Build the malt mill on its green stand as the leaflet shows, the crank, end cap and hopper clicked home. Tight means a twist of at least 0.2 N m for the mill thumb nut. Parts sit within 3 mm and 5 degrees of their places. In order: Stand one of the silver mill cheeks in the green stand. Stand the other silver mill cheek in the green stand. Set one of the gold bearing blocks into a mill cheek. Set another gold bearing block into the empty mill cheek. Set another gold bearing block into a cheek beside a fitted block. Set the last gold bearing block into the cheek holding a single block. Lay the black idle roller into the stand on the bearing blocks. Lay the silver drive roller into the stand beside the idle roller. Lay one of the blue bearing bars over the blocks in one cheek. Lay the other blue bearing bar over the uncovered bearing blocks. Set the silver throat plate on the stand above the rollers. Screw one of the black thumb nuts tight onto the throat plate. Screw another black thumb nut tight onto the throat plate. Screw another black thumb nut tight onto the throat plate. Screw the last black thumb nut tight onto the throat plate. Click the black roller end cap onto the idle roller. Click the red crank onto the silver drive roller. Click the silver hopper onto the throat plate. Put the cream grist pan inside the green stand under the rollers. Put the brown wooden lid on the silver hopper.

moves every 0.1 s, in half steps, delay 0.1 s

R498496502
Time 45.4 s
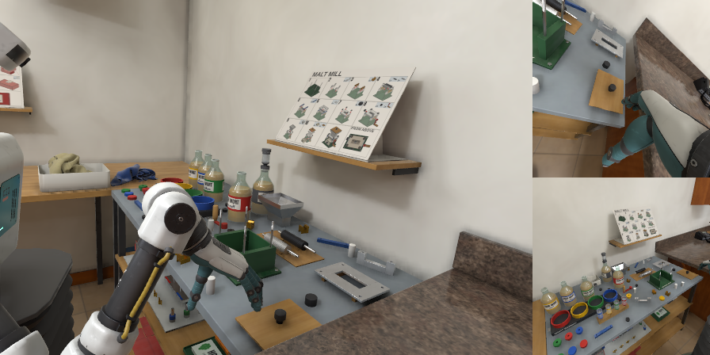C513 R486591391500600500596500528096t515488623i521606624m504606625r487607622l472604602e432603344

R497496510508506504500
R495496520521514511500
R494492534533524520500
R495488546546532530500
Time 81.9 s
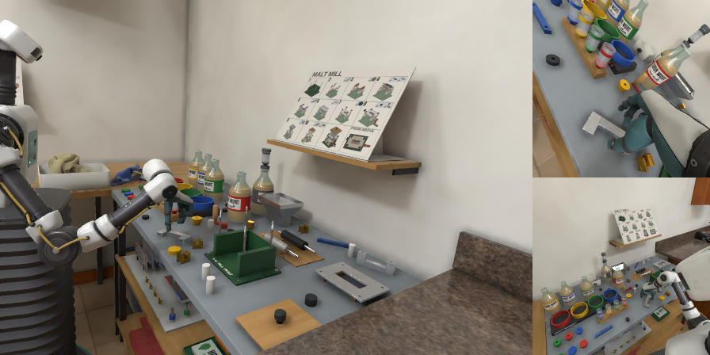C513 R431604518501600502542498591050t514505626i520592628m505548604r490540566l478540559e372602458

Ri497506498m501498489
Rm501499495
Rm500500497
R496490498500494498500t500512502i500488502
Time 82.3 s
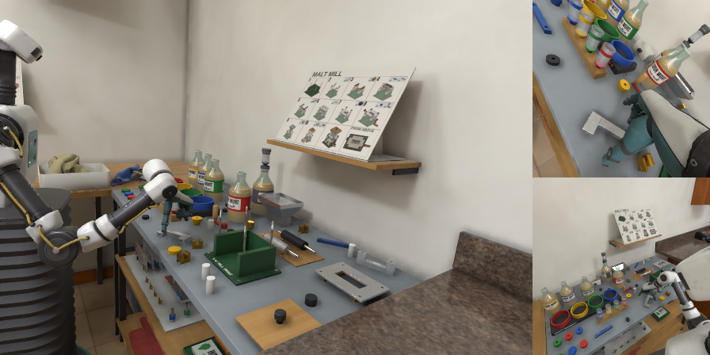C513 R431604518501600502542498591072t515488623i515606624m506543576r490540566l479540559e372602458

R492476496500482494500i500488502
R484472493501464486500t500514501i500487501
R477480489501448480500t500510500i500489500
R473494485503438476500t500509500i500489500
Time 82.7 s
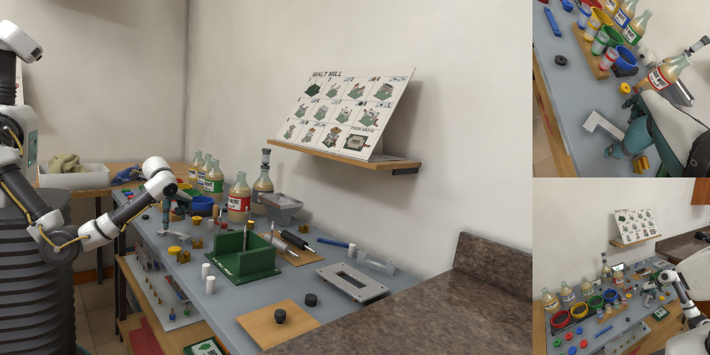C513 R429601517507600503527495596051t515502625i515592626m506544574r490540566l479540559e373601455

R473502485507436474500t500511500i500489500
R473506485509438473500t500510500i500489500
R475506485510438471500t500509500i500490500
R475508487512440469500t500508500i500495500
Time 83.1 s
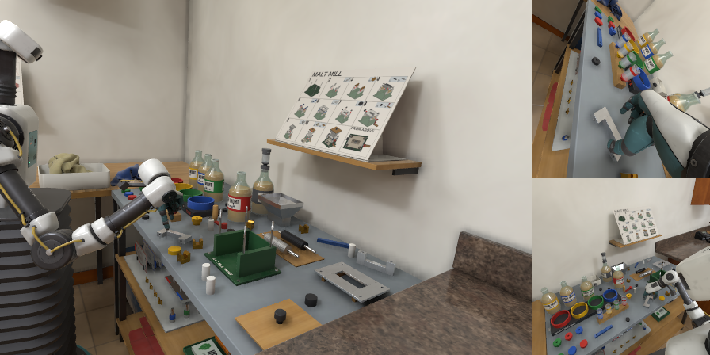C513 R426601514520597511488491599034t515512625i515579626m506544574r490540566l479540559e371601451

R477508489516444469500t500500499i500496499
R477508489518446469500t501510498i501487497m500500498r500500498l500500499
R479506489520450469500t500503499i500496499m501500500r499500500l500499500
R479506491522452469500t501513498i501489498m500500498r500501498l500500499
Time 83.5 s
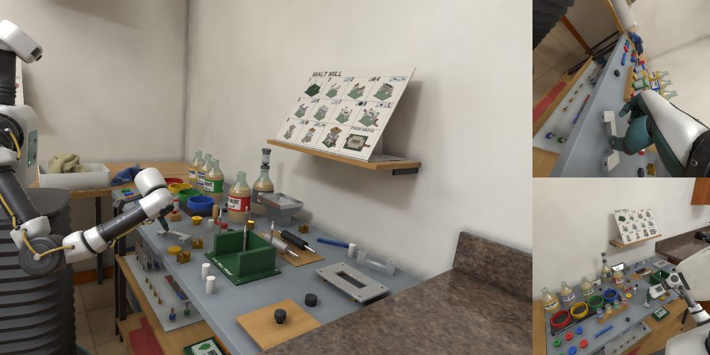C513 R422603512531590531449488585024t515518624i516571625m506544574r490540565l479540559e367603445

R481504491524454467500t499498501i499507502m500500501r500500501l500500501
R481506491526458467500l500500501
R483508491526462467500m500500502
R485510491526466469500
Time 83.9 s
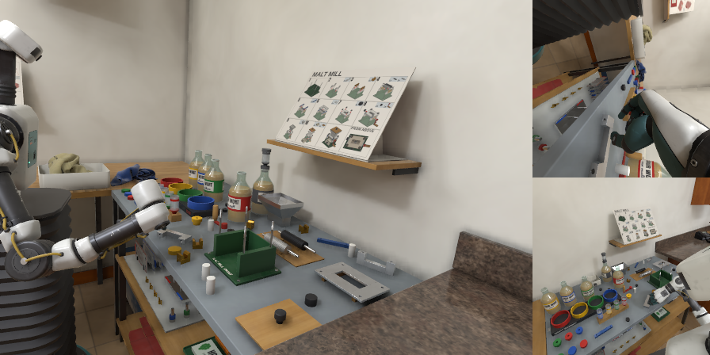C513 R419604511536575556423491563019t515523624i516570625m506543573r490540565l479539559e363604440

R486514493524472471500
R488518495519480477500
R490524497513486485500
R494520498508492492500
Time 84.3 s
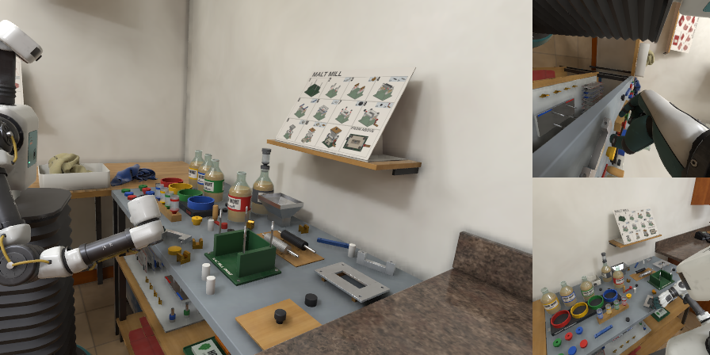C513 R416606510537557574411498546023t515521625i515573626m506543574r490540566l478539560e358605436

hold
R498500500
R498498500
hold
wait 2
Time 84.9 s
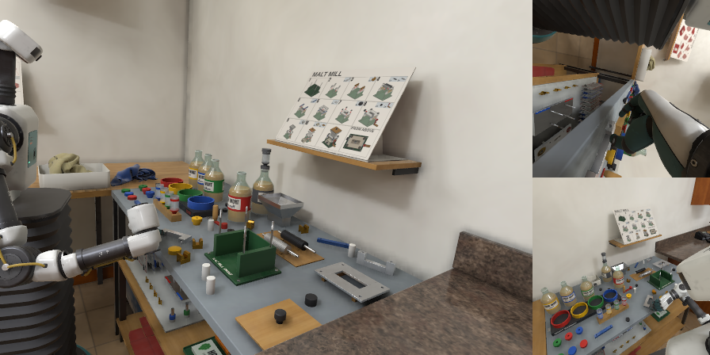C513 R416609510536553577410500543023t515521625i515573626m506543574r490540566l478539560e356606435

hold
hold
R498498502
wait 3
R503504518500498498500
R510512532
R512518539
R512518533t500507500i500493500
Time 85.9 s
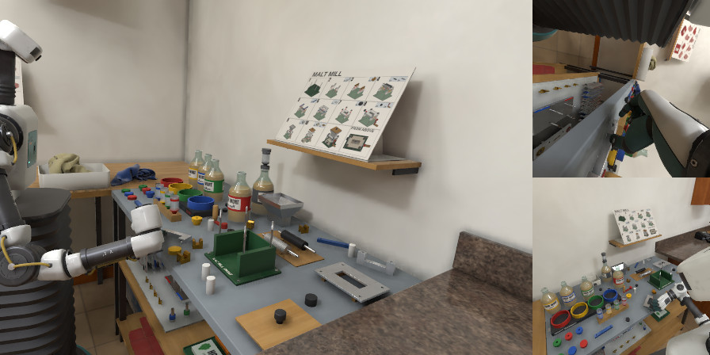C513 R417612514536553577409500542023t515521625i515573626m506543574r490540566l478539560e358607441

R507510520500498500500
Ri500493500
R498496500500500500500t500505500i500493500
R498496500500502500500t500505500i500493500
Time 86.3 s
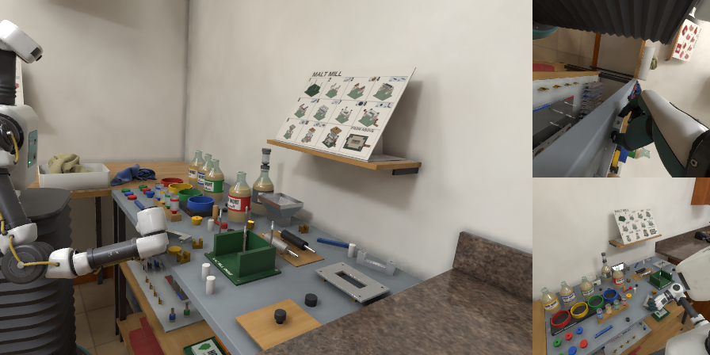C513 R419614517535553577409500541013t515527625i515566626m506543574r490540566l478539560e358608444

Rt500505500i500497500
Rt500508498i501490497m500500499l500500499
Rt502516494i503482493m500500497r500500497l501500497
Rt502523491i504475490
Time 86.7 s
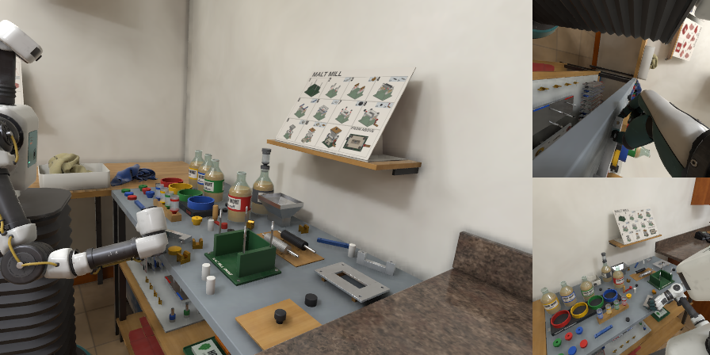C513 R419613517535553577409500542010t515529625i515564626m506544574r490540566l478539559e358608444

Ri504477491m500500497r500500497
Rt502525492m500500497r500500497l501500497
Rt502524492m500500497
R496496502498502500500m500500497r500500497
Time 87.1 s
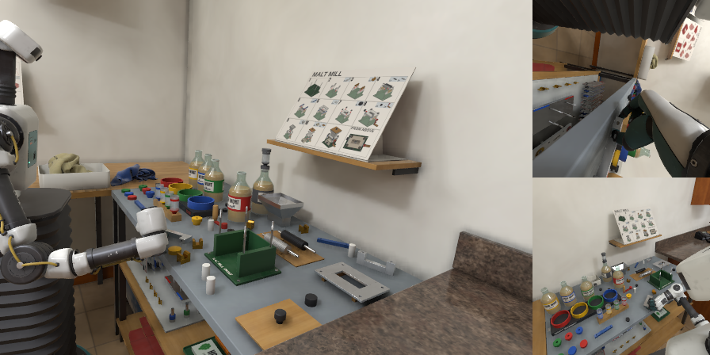C513 R419613517535553577409500542009t515529624i515562625m506544570r490540561l479539555e358608444

R496494504494506502500m500500497r500500497l500500498
R496490504490510505500
R496490504488512507500m500500497r500501498l500501498
R496490504488514507500
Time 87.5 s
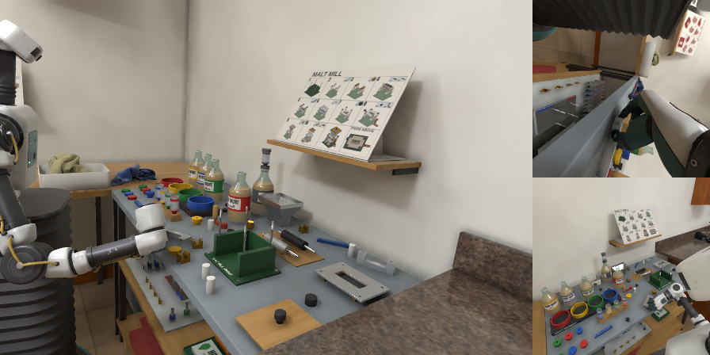C513 R419613517538558572412500547010t515529624i515562625m507544567r491540558l479539553e358608444

R496490506490514507500m500500497r499501498
R496490506490512505500
R496490504488512505500m500501498r499501499l500501499
R496490504488512507500
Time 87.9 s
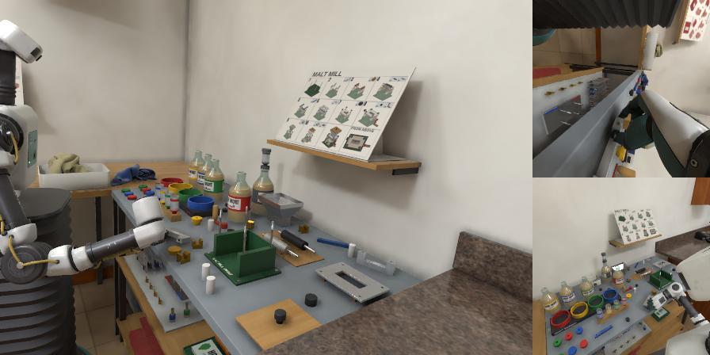C513 R418612518542565564416500554010t515529624i515562625m507544564r490541557l479540552e358608445

R496490504490512507500
R496490506490512507500r500502499l500501499
R498490506490512507500
R498492506490514509500
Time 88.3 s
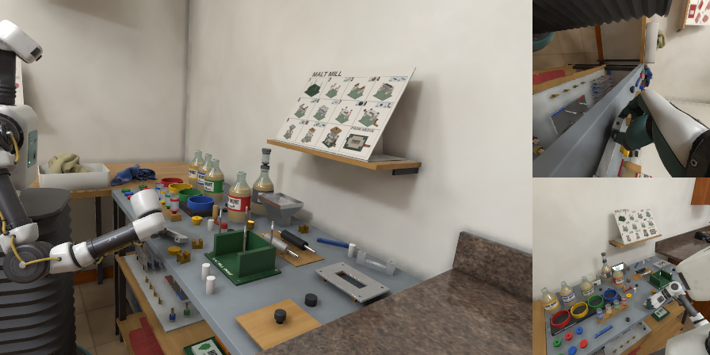C513 R418611518543571556421500561010t515529624i515562625m507545563r490543556l478542551e359608446

R498492506490514509500
R496492506488514509500
R496490506488512509500
R496490506490514509500
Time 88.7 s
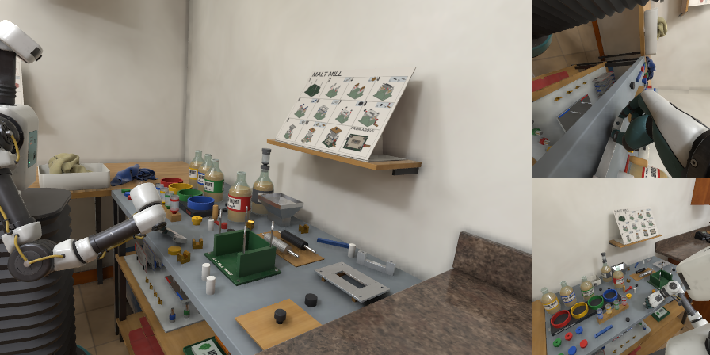C513 R418610519543577546427500568010t515529624i515562625m507545563r490543556l478542551e360608449

R498490506490514509500
R498492506491514511500
R500492506491514511500
R498492506491514511500
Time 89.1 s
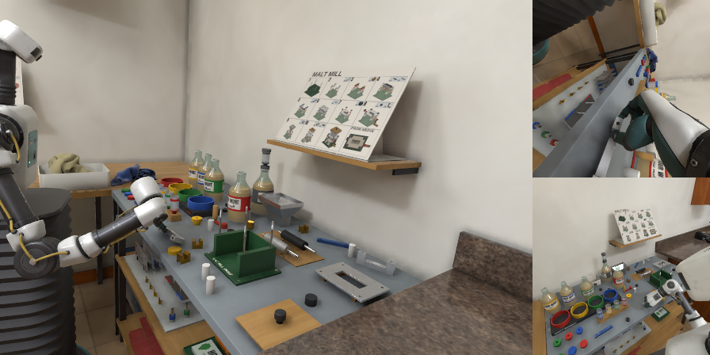C513 R418610519542582538433499574010t515529624i515562625m507545563r490543556l478542551e361608451

R498490506489516511500
R498490508489516513500
R500490508491516513500
R500492508491516513500
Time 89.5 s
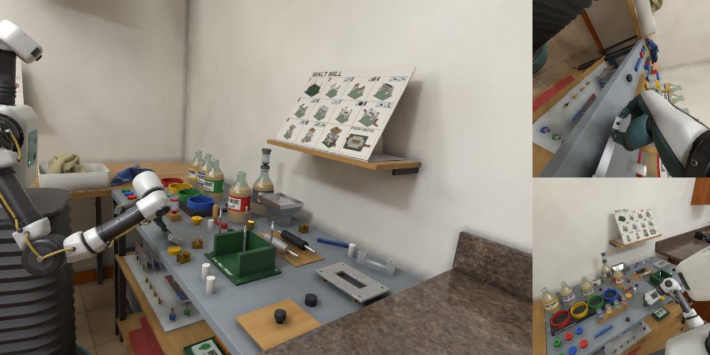C513 R419609520538588528441500581010t515529624i515562625m507545563r490543556l478542551e363607454

R500492506491516513500
R500492506491516515500
R500492508491516515500
R500492508491518515500
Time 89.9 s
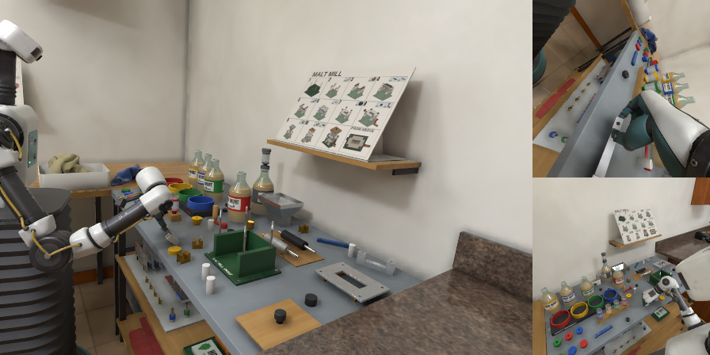C513 R419608521532593519451500587010t515529624i515562625m507545563r490543556l478542551e365606458

R502492508493518514500
R502492508493518514500
R502494508493518514500
R502492506493518516500
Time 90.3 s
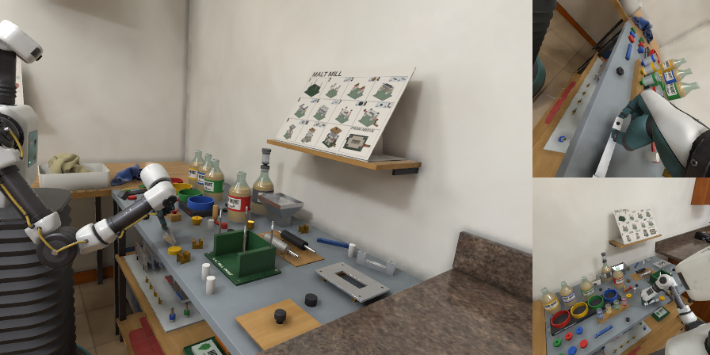C513 R420608522524596510462500592010t515529624i515562625m507545563r490543556l478542551e367605462

R502492506495518516500
R502492506495516516500
R502494506495516516500
R502494506495516516500
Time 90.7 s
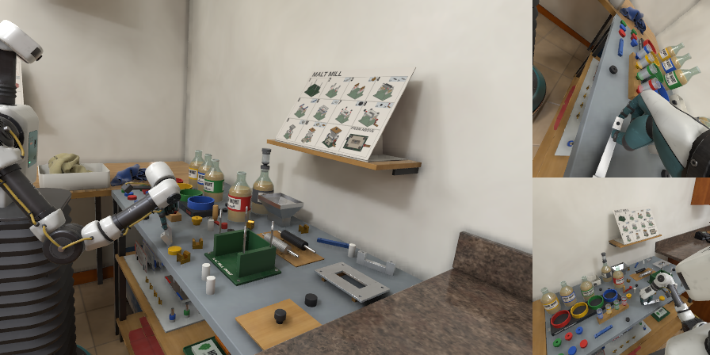C513 R420607523512599504474499597010t515529624i515562625m507545563r490543556l478542551e370603465

R502496506495518516500
R502494506497518516500
R504494506497518516500
R504494506497518516500
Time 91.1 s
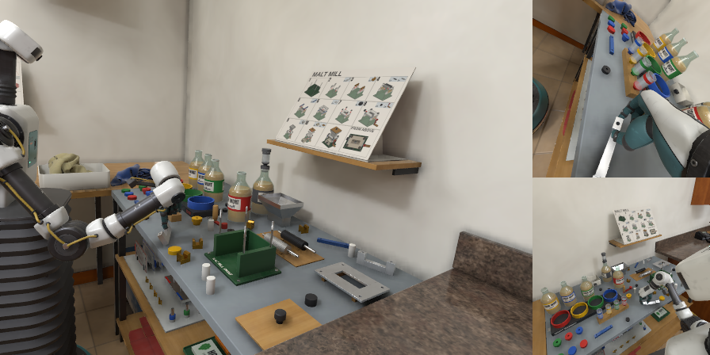C513 R421607524501600501486499599010t515529624i515562625m507545563r490543556l478542551e372601467

R504496506497518516500
R502496506499516516500
R502496504499516516500
R504496504499518516500
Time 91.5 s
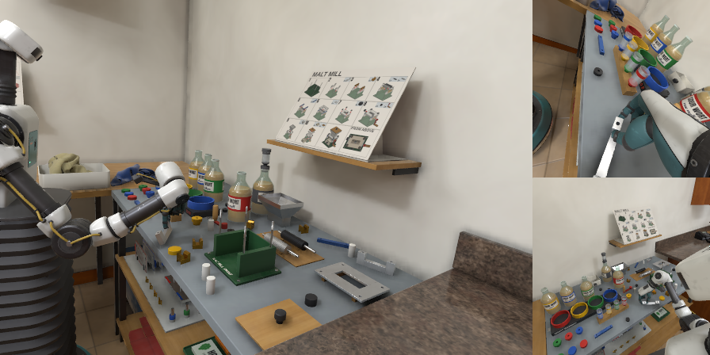C513 R421607524489599500498499600010t515529624i515562625m507545563r490543556l478542551e374600467

R504496504499518516500
R504496504501518518500
R502496504501518518500
R504496504503518516500
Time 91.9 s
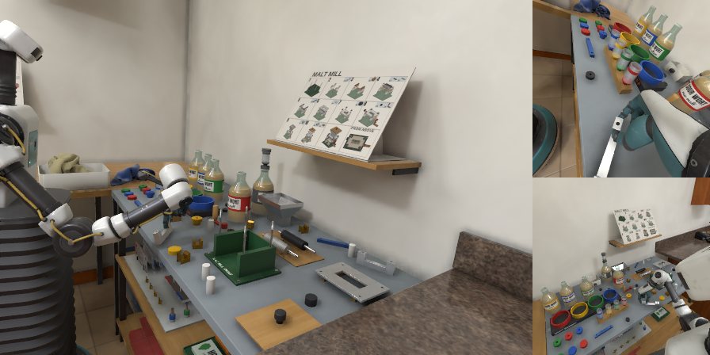C513 R422607525477597503510499599010t514529624i515562625m507545563r490543556l478542551e375599467

R504498502503516516500
R504498502503516516500
R502498502503518518500
R502498502503518518500
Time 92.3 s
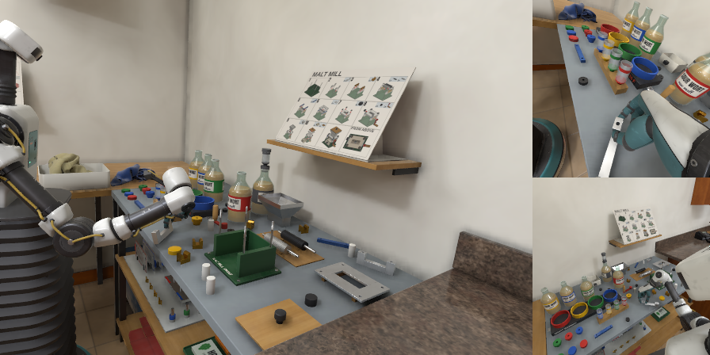C513 R423607526467594508522499598010t514529624i515562625m507545563r490543556l478542551e376598466

R502500502505518516500t505525492
R504500502505518516500
R502500502505518516500
R502500500505518516500
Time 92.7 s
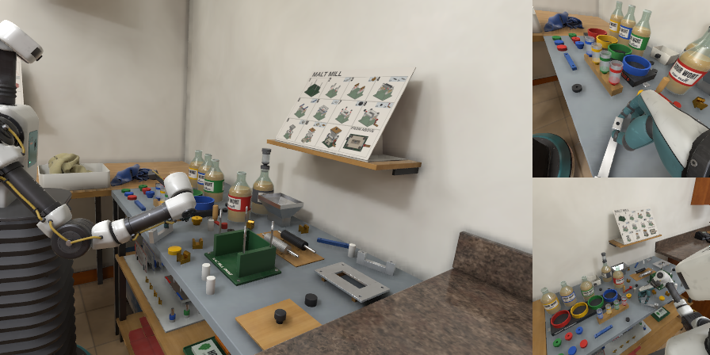C513 R424607526458589516534499594010t515529624i515562625m507545563r490543556l478542551e376598464

R502500500505516516500
R502500500505512512500
hold
R498498502500502502500
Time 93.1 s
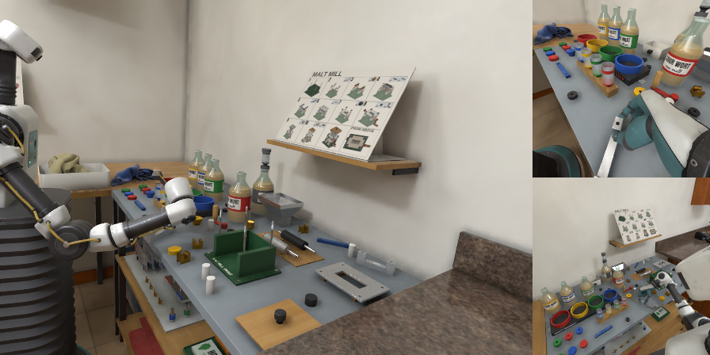C513 R424608526452585522542499591010t515529624i515562625m507545563r490543556l478542551e375599462

hold
hold
hold
R503496514
R508496528
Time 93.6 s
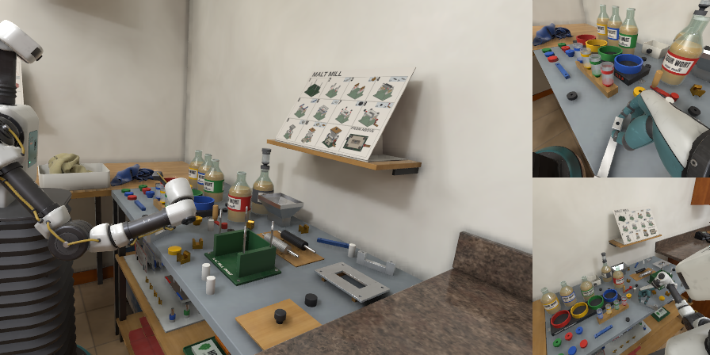C513 R424608526452585522542500591010t515529624i515562625m507545563r490543556l478542551e375599462

R512496537
R512496535
R507496524
hold
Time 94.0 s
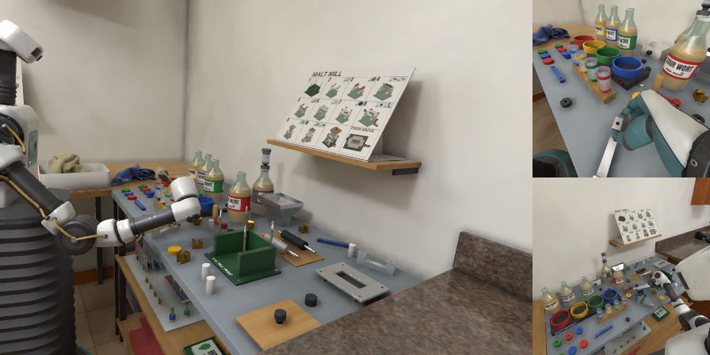C513 R427608533452585522541500591010t515529625i515562625m507545563r490543556l478542551e377597468

hold
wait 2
R498498500t502519494i503483494
Rt501506499i501494499
Rt500499500i500501500
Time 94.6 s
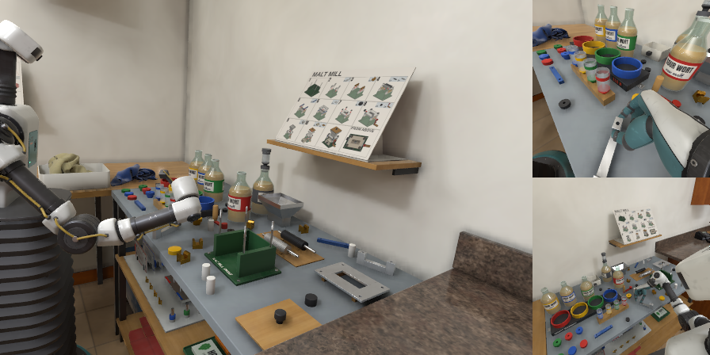C513 R427608533452585522542500591010t515529625i515562625m507545563r490543556l478542551e377597468

R500492500t500497500i500503500
R510472495t500495500i500505500
R525450489500500498500t501492499i500509499m500498503r500498504l500498504
R541432476501492490500t500495500m500498505r500499504l500499503
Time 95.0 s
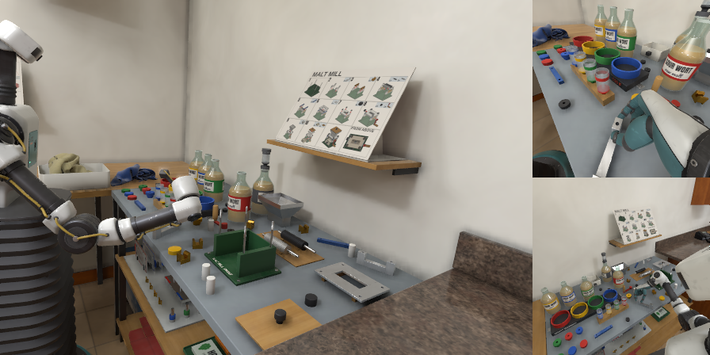C513 R428606533452585522542500591015t515526625i515566626m507545563r490543556l478542551e378596468

R552426465501482480500i500504500m500498508r500498507l501498506
R562428455500474470500m500500506
R561440451498470468500t500501500m500501506r500500504l500500503
R544476460499476476500r500500502l500500502
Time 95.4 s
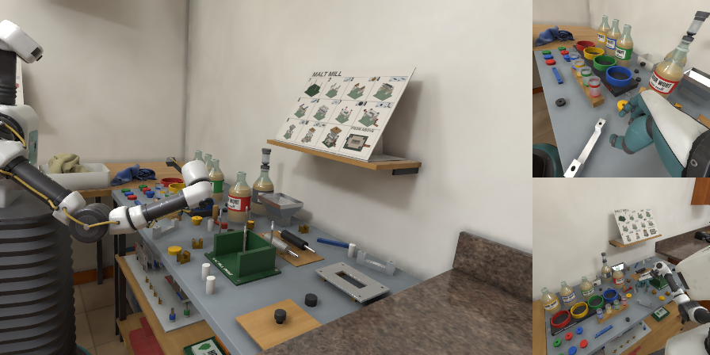C513 R440592525462591517529494595022t515520625i515573626m507543571r490540563l479539557e390582466

R523512477499484486500r500500502l500500502
R506524492
hold
Rr500500501
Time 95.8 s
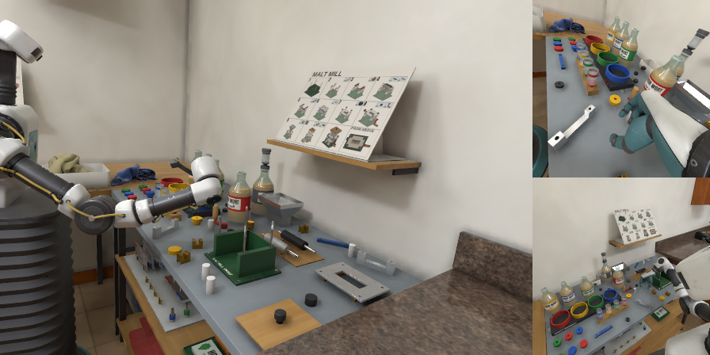C513 R445593520469594514519492598022t515521625i515572626m507544574r490541565l478540559e392580464

hold
hold
B499499501
B498497505
B495493510
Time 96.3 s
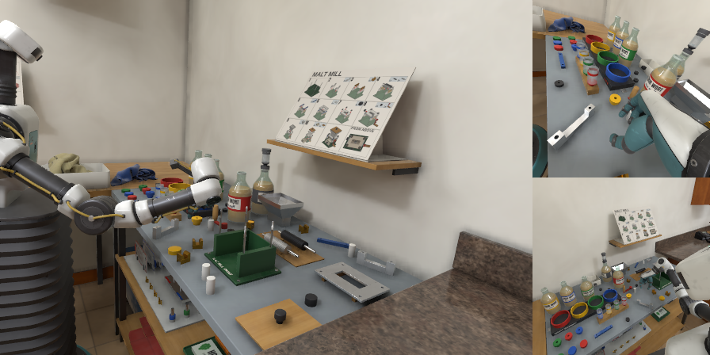C513 R445594520469594513519492598022t515521625i515572626m507544574r490541566l478540559e392580464

B492489516
B489485521
B487481526
B485478531
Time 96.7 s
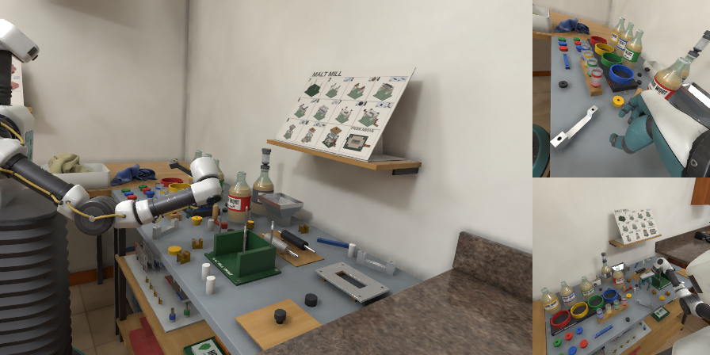C513 R443594521468594512515492599022t515521625i515572626m507544574r490541566l478540559e392580463

B483474536
B481471540
B479468544
B477465548
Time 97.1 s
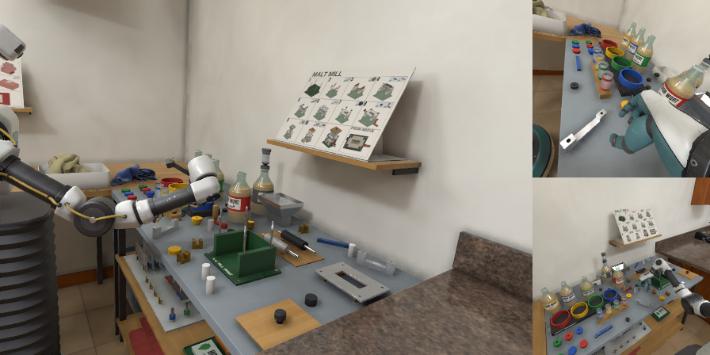C513 R437594524467594509505492600022t515521625i515572626m507544574r490541566l478540559e392580460

B475463552
B474461554
B474459556
B473457559
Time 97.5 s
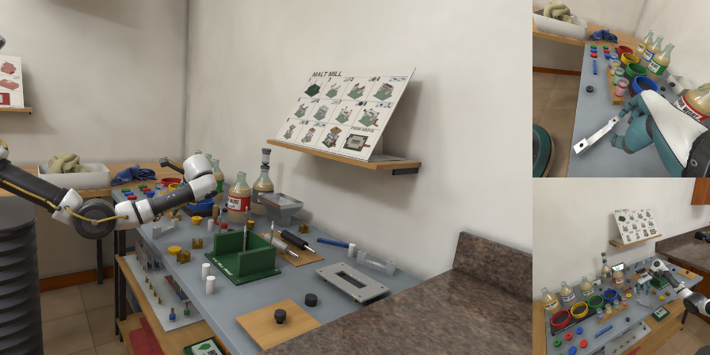C513 R428593525466594504490492599022t515521625i515572626m507544574r490541566l478540559e393580457

B472457560
B471456560
B471455562
B471455562
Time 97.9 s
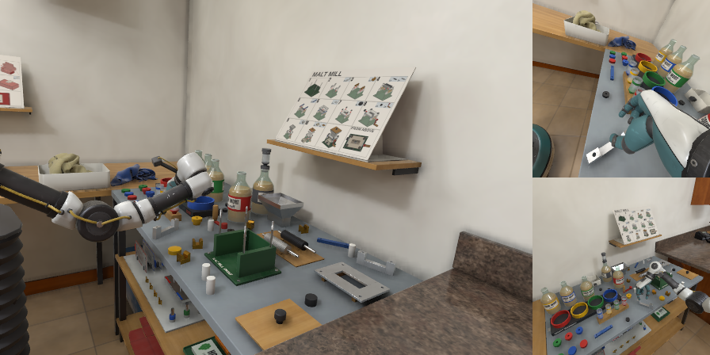C513 R416593527466594497470493595022t515521625i515572626m507544574r490541566l478540559e396580452

B472455561
B472456561
B472457560
B473459556
